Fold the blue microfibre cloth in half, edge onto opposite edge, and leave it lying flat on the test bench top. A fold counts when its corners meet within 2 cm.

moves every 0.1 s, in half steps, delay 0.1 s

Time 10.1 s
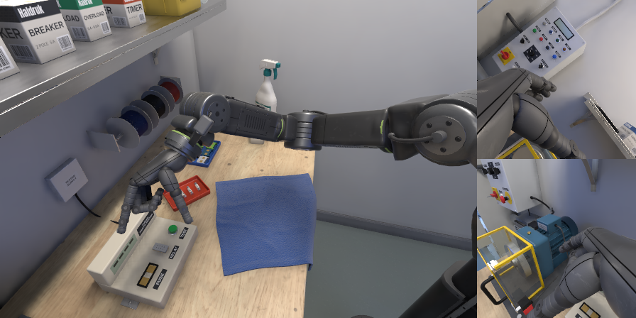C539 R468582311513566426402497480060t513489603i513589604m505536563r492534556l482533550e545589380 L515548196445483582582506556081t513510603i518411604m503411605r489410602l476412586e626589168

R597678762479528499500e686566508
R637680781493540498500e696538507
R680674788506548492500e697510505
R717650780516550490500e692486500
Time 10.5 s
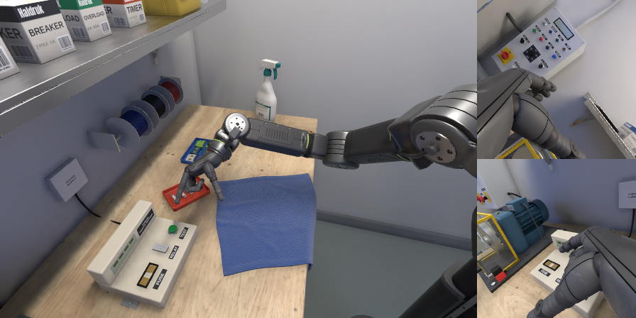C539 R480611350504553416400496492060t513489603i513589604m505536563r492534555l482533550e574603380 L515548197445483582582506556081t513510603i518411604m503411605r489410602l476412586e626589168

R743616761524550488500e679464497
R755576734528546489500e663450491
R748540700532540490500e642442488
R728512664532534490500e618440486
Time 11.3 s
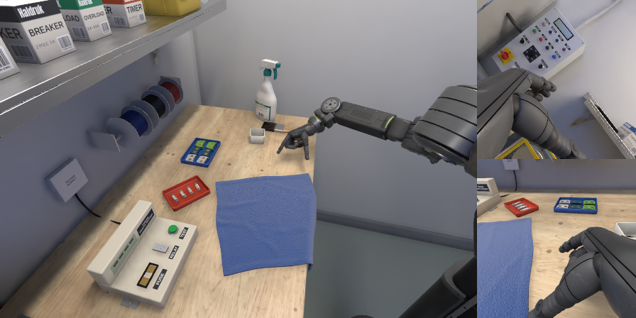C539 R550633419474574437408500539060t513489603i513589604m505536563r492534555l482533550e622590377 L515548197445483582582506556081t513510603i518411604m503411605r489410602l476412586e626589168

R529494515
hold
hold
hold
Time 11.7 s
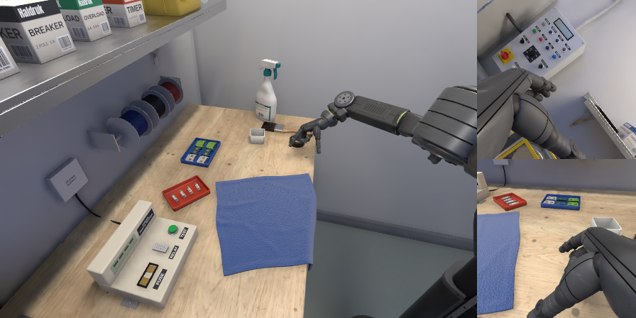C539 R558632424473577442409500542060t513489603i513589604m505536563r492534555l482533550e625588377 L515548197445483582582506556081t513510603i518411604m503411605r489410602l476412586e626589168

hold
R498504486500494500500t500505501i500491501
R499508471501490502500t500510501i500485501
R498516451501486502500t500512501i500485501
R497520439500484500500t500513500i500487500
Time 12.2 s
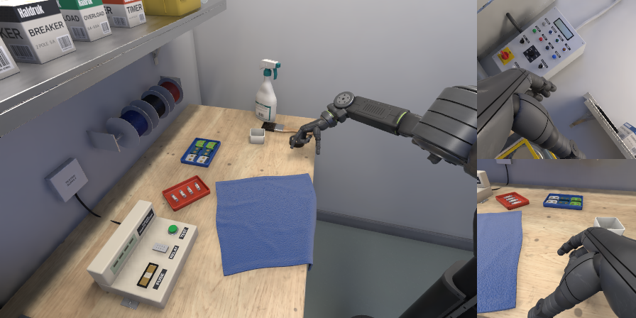C539 R558632422475577442408500540051t513494604i513580605m505536563r492534555l482533550e626588376 L515548197445483582582506556081t513510603i518411604m503411605r489410602l476412586e626589168

R497526431502484499500t500512500i500494500
R496530429500484500500t500512500i500495500
R497534431500484500500t500505500i500496500
R496540437500484500500t500503500
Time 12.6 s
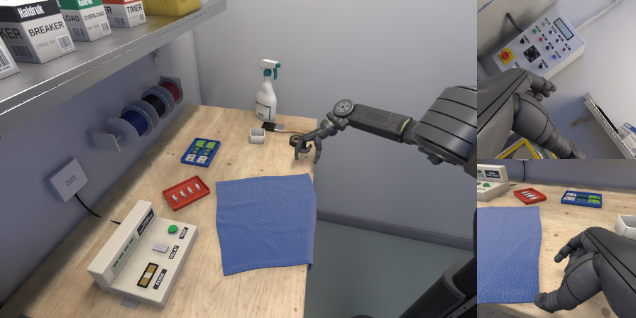C539 R557636412480578440405500532030t513510605i513568605m505536563r492534555l482533550e628590372 L515548197445483582582506556081t513510603i518411604m503411605r489410602l476412586e626589168

R498540451500484500500t500499500i500499500
R497536464500486500500t500505500i500494500m500500499r500500499l500500499
R498530478500490500500t500501500i500499500r500499500
R501526487t500503500i500497500r499500500
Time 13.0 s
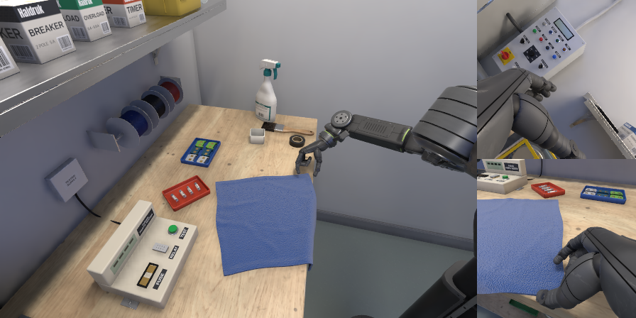C539 R557643403485578439403500524025t513512605i513564605m505536563r492534555l482533550e629594368 L515548196445483582582506556081t513510603i518411604m503411605r489410602l476412586e626589168

R500520494t499500500i500502500r500500501
R501516498t499500500m500500501l500500501
Rt500499500
hold
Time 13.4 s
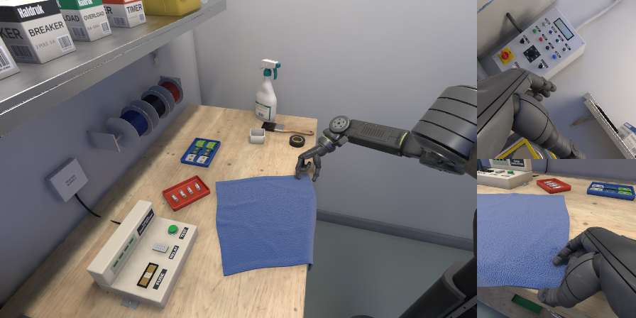C539 R557646401486578438402500521023t512514605i513563605m505536562r492534556l482533550e628595368 L515548196445483582582506556081t513510603i518411604m503411605r489410602l476412586e626589168

Ri499502500
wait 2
R496504499t500501500i499501501
R492504500t501507499i500495500m500500499r500500499l501500499
R490504501t501512498i500490499m500500497r500500497l501500498
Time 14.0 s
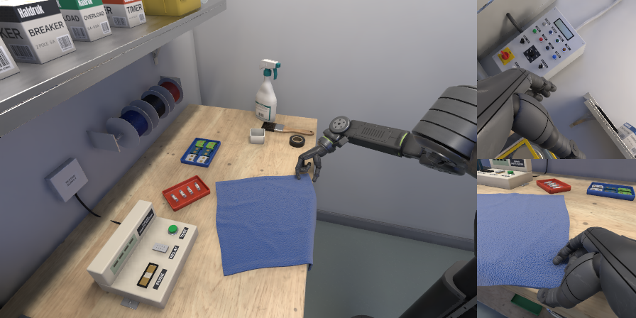C539 R557646401486578439402499521023t512514605i513563605m505536563r492534556l482533550e628595368 L515548196445483582582506556081t513510603i518411604m503411605r489410602l476412586e626589168

R490504501t501515497i501487497
R488504503m500500497l501500498
R486502504t501518497i500493498m500500497r500500498l501500498
R483500505r500500498
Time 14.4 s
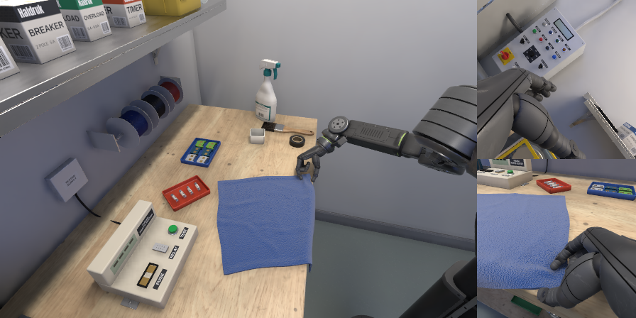C539 R556647401487578438402500521017t513514605i514551603m505536560r492534553l483533548e627596368 L516548196445483582582506556081t513510603i518411604m503411605r489410602l476412586e626589168

R483498505i500498500m500500497r500500498l500500498
R485498504t501521496i500497500r500500498l500500498
R486498504t501523496m500500497r500500498l500500498
R488494503i500498500r500500498l500500498
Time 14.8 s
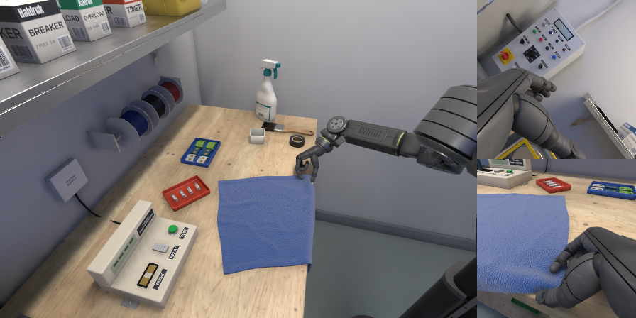C539 R555647401487578438402500521019t513511605i514548602m505536556r492534551l483533546e626596369 L516548196445483582582506556081t513510603i518411604m503411605r489410602l476412586e626589168

R488490503t501525495i500498499m500501498r500500498
R488480503t501526495l500501499
R486470504m500501499r499501499
R486460502t501511497i500498500l500501499
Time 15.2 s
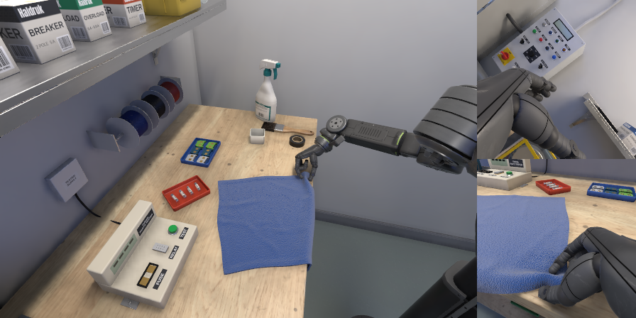C539 R554645401487578438402500521003t513526603i514545602m505537553r492533549l482533544e626595369 L516548196445483582582506556081t513510603i518411604m503411605r489410602l476412586e626589168

R487452499r500501499l500501499
R491460498r500501499
Rt501507498i501495499r500501499
Rt501508498r500501499
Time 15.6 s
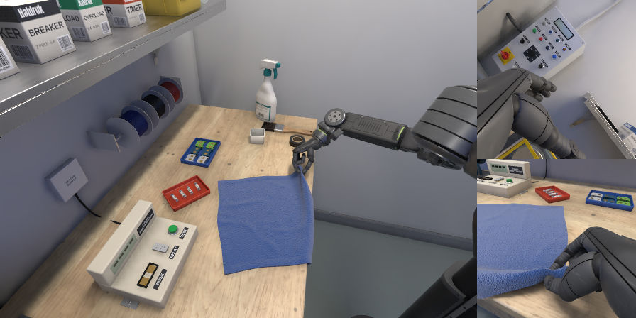C539 R552639401487578439402500521000t513531602i514547603m505538553r492535548l482535543e627593370 L515548197445483582582506556081t513510603i518411604m503411605r489410602l476412586e626589168

R498498501i501494499r500501499
Rt501509497i501494498
Ri501493498
Rt501510497
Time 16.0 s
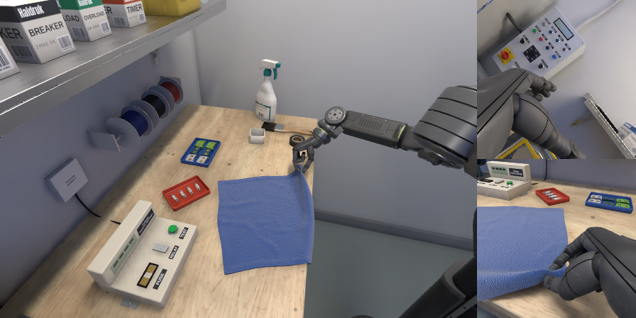C539 R551638401487578439402500521000t513531603i514546603m505538553r492536547l482535543e628593370 L515548197445483582582506556081t513510603i518411604m503411605r489410602l476412586e626589168

hold
hold
Ri501492497
R499496498
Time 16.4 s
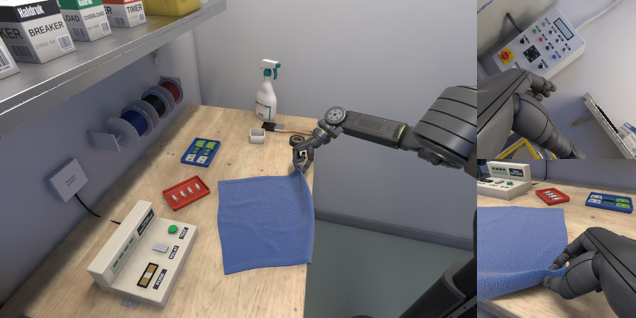C539 R551638401487578438402500521000t513531603i514546604m505538553r492536547l482535543e628593370 L515548197445483582582506556081t513510603i518411604m503411605r489410602l476412586e626589168

R489478490500506500500
R474456480498512501500i501493498
R452436467499518502500
R434428459497520503500e509498494
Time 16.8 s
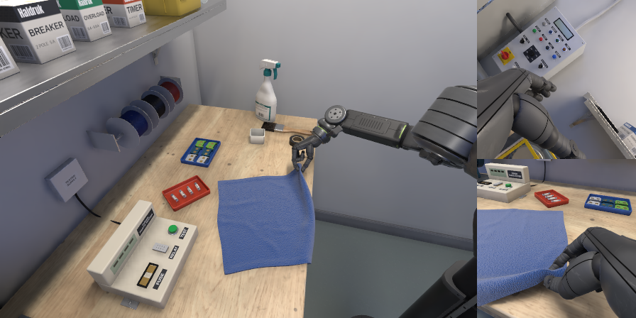C539 R549635400485578439403500524000t513531603i514546604m505538553r492536547l482535543e629592370 L515548197445483582582506556081t513510603i518411604m503411605r489410602l476412586e626589168

R413434459497520503500e488512501
R398448464497520503500i501493497e468520512
R386476476497520503500
R381502487497520503500
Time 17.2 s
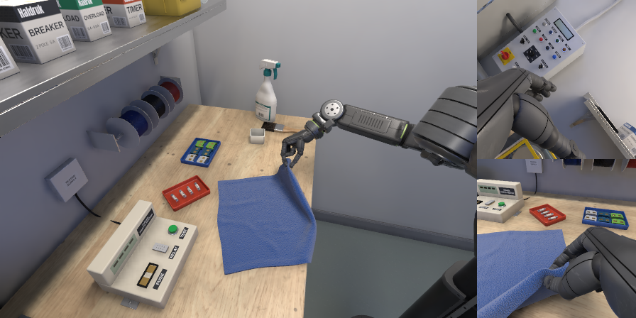C539 R536624394478577440406500534000t512531604i514546604m505538553r492536547l482535543e628593370 L515548196445483582582506556081t513510603i518411604m503411605r489410602l476412586e626589168

R382526498497522503500
R386544505497522503500
R389558510499522502500
R396568514499522502500
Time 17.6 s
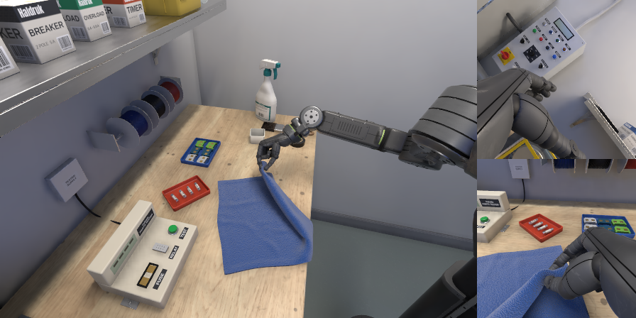C539 R517627393470575441411500545000t512531603i514546604m505538553r492536547l482535543e617598374 L515548197445483582582506556081t513510603i518411604m503411605r489410602l476412586e626589168

R407568516498522501500
R419562515498522501500e433524505
R435552513498520501500e449518503
R451542511501520502500e460516498
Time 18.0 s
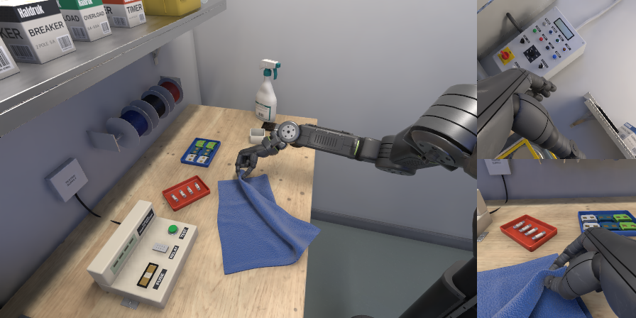C539 R500637395463574443416500555000t512531603i514546604m505538553r492536547l482535543e604604376 L515548196445483582582506556081t513510603i518411604m503411605r489410602l476412586e626589168

R465532509501516502500
R475522507t502509497
R486514504t502503499i501498499m500500502r500499501l500500501
Rt501492501i499509501m500500504r500499503l501499504
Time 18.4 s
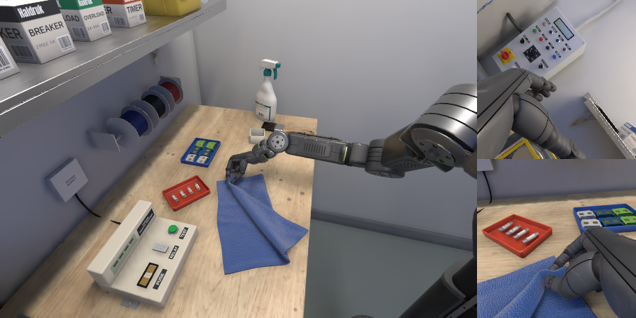C539 R493643396457573447422500562000t512531603i514546604m505538553r492536547l482535543e598606375 L515548196445483582582506556081t513510603i518411604m503411605r489410602l476412586e626589168

Rt501485501i499516501m500498507r500498507l501498505
Rt501484501i499516501m500499507r500499505l500499505
hold
Rt500495500i500504500m500501503r500500502
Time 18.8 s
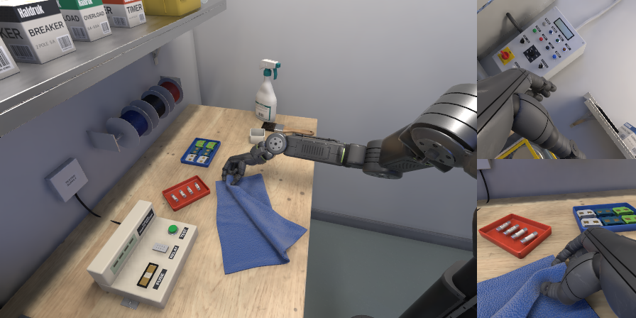C539 R492644397457573447422499563016t513519604i513560605m505536560r492534552l482533548e597606375 L515548197445483582582506556081t513510603i518411604m503411605r489410602l476412586e626589168

Rt500499500l500500501
Rr500500502
R502498499
R502496499
R502494499
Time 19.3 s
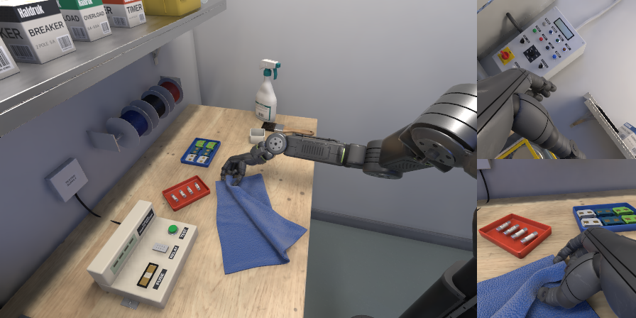C539 R492644397457573447422499563023t513515604i513564605m505537562r492534555l482533549e597606375 L515548196445483582582506556081t513510603i518411604m503411605r489410602l476412586e626589168

R502492501
R502486501
R502478499t500498500i500501500
R508464498500498500500
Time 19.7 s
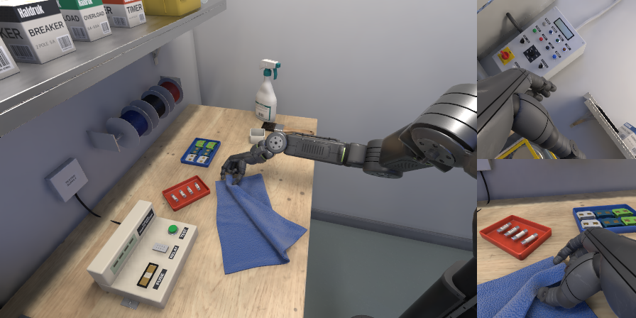C539 R492643397457573447422499563023t513515604i513564605m505537562r492534555l482533549e597606375 L515548196445483582582506556081t513510603i518411604m503411605r489410602l476412586e626589168

R517452494500494500500
R539444484502486499500
R563442471502478499500
R589450460502474499500
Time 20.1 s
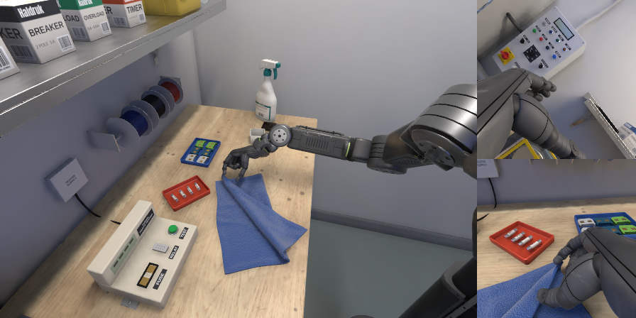C539 R495635395459574446420499559025t513513604i513565605m505537563r492534555l482533549e600604377 L515548197445483582582506556081t513510603i518411604m503411605r489410602l476412586e626589168

R609460451502470499500
R622472446501470498500
R628482442501468498500
R630490442502468499500
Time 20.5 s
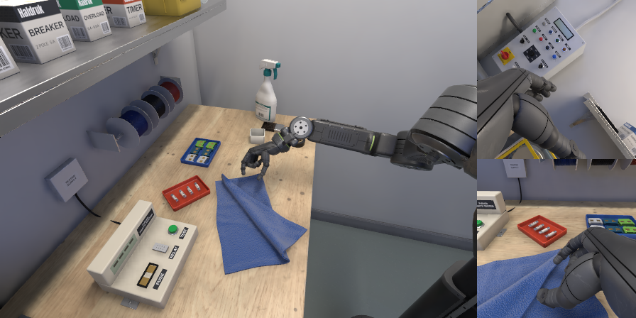C539 R513629387469575442411499546025t513513604i513565605m505537563r492534555l482533549e614599375 L515548197445483582582506556081t513510603i518411604m503411605r489410602l476412586e626589168

R630498442502468499500
R630502442502470499500
R626506443501470498500
R615508448501470498500e572452459
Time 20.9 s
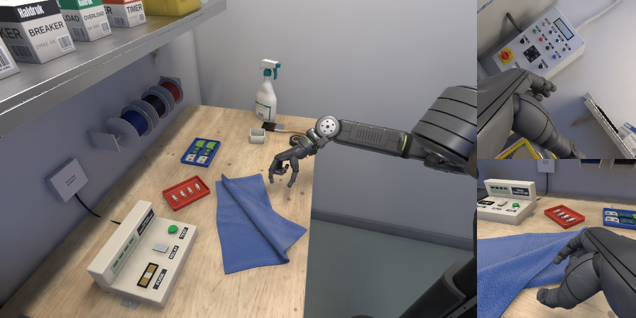C539 R534629378479576439405499531025t513513604i513565605m505537563r492534555l482533549e629595366 L515548196445483582582506556081t513510603i518411604m503411605r489410602l476412586e626589168

R596508456501470498500e560438483
R565506471500478500500e539446498
R534504487500486500500e519468503
hold
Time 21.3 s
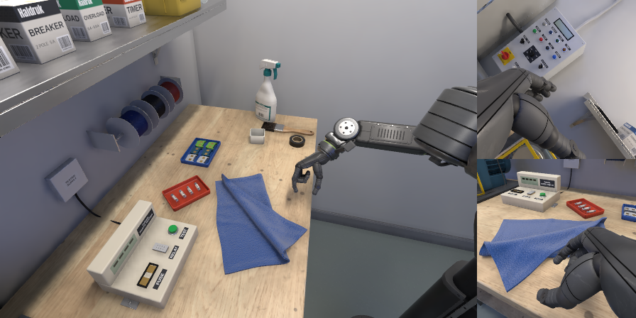C539 R548630371489577438402499517025t513513604i513565605m505537563r492534555l482533549e640587361 L515548196445483582582506556081t513510603i518411604m503411605r489410602l476412586e626589168

R504500499
hold
hold
R497504488500494500500
R492510475500490500500
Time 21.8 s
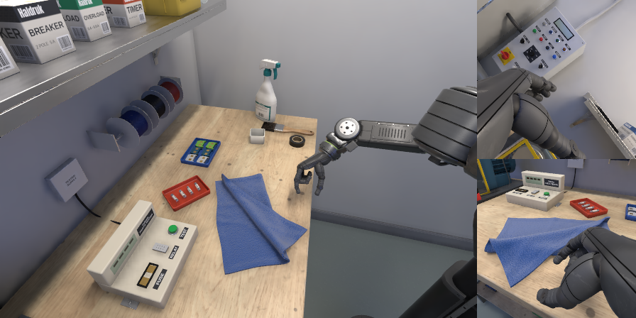C539 R549630371490577437401499515025t513513604i513565605m505537563r492534555l482533549e640585362 L515548196445483582582506556081t513510603i518411604m503411605r489410602l476412586e626589168

R487516458502484499500
R484522446502482499500e486526495
R482530437502482499500e483534490
R478540431502482499500e480538487
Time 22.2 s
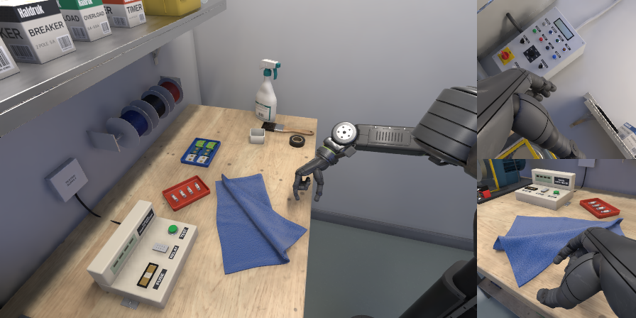C539 R547632365495578437400500508025t513513604i513565605m505537563r492534555l482533549e639587362 L515548196445483582582506556081t513510603i518411604m503411605r489410602l476412586e626589168

R479544435502482499500e477542483
R484546444502482499500e476540488
R488544460502482499500
R491538473502484501500
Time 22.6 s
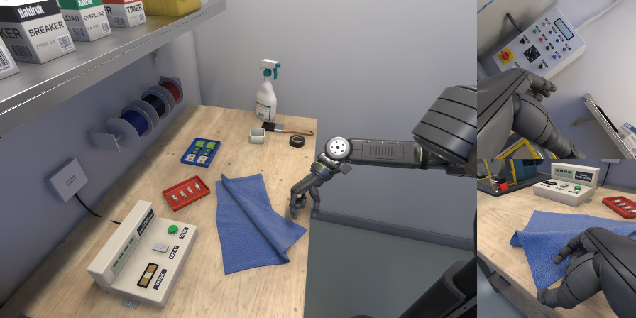C539 R544639355501578438400500498025t513513604i513565605m505537563r492534555l482533549e635594360 L515548196445483582582506556081t513510603i518411604m503411605r489410602l476412586e626589168

R494532485
R498526492500494500500
R501520496
R501514498
